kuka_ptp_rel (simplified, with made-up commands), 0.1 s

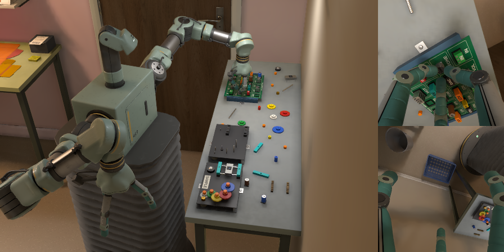R joints 170 77 -131 113 -134 163 54, 285 -443 321, 0 0 -100, 0 100 0, 142, tips 0 -82 147, 71 41 147, -71 41 147. L joints 47 100 -60 92 -115 96 156, 278 650 59, -6 3 -100, -98 -19 5, 13, tips 0 14 146, 13 -7 146, -13 -7 146. Torso joints 344. Base. Camera 788 -1107 1164, -33 74 -59, 92 38 -4

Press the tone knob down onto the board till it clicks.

L: PTP_REL {A1 0.26, A2 0.35, A3 -0.44, A4 0.33, A5 0.59, A6 -0.90, A7 0.37}
L: GRIP(6.5)
L: SET_thumb({thumb_x 0.0, thumb_y -1.3, thumb_z -0.2})
L: SET_index({index_x -1.9, index_y 1.6, index_z 0.3})
L: SET_middle({middle_x 1.6, middle_y 1.2, middle_z 0.3})
